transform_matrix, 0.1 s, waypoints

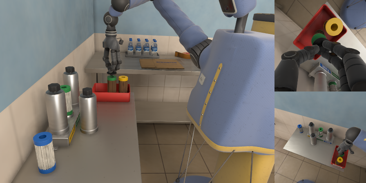R 577 -313 181, 0 0 -100, -58 81 0, 5, tips 0 -14 176, 15 15 178, -15 13 178. Base. Camera 583 807 511, -13 -91 -39, -99 12 5
matrix: -0.811 -0.585 -0.002 0.577 -0.585 0.811 -0.002 -0.313 0.003 0.000 -1.000 0.181; gripper: 0.005; thumb: 0.000 -0.014 0.176; index: 0.015 0.015 0.178; middle: -0.015 0.013 0.178
base: 0.000 0.000 0.000

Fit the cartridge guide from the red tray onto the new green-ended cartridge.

matrix: -0.811 -0.584 -0.004 0.594 -0.584 0.811 -0.003 -0.248 0.005 0.000 -1.000 0.201; gripper: 0.000; thumb: 0.000 -0.009 0.174; index: 0.015 0.013 0.177; middle: -0.015 0.010 0.177
base: 0.000 0.000 -0.001
